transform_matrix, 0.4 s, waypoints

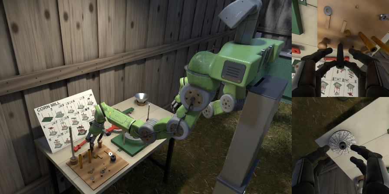R 457 -375 130, 12 -7 -99, 50 86 0, 52, tips 19 -34 147, 18 34 147, -18 34 147, -18 -34 147. L 639 294 102, 28 8 -96, -26 97 0, 40, tips 19 28 147, 18 -28 146, -18 -16 144, -18 16 144. Base. Camera -198 866 932, 55 -69 -46, -76 -65 7
right matrix: -0.856 0.504 0.120 0.457 0.499 0.864 -0.070 -0.375 -0.139 -0.001 -0.990 0.130; gripper: 0.052; thumb: 0.019 -0.034 0.147; index: 0.018 0.034 0.147; middle: -0.018 0.034 0.147; ring: -0.018 -0.034 0.147
left matrix: -0.923 -0.257 0.285 0.639 -0.245 0.966 0.078 0.294 -0.295 0.002 -0.955 0.102; gripper: 0.040; thumb: 0.019 0.028 0.147; index: 0.018 -0.028 0.146; middle: -0.018 -0.016 0.144; ring: -0.018 0.016 0.144
base: 0.000 0.000 0.000

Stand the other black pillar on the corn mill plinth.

right matrix: -0.863 0.491 0.120 0.457 0.485 0.871 -0.071 -0.375 -0.140 -0.003 -0.990 0.130; thumb: 0.018 -0.035 0.147
left matrix: -0.923 -0.256 0.286 0.639 -0.242 0.967 0.084 0.294 -0.298 0.009 -0.954 0.114; middle: -0.018 -0.003 0.138; ring: -0.018 0.002 0.139
